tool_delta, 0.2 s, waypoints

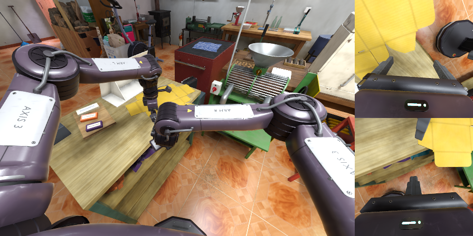R -64 505 335, -14 87 47, 81 -18 56, 0. L -122 488 498, 2 100 -2, 18 -2 -98, 110. Base. Head 9 46. Camera 605, 0 72 69, 100 0 0

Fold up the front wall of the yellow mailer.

R500500500500500500501 L500500500 B528482516
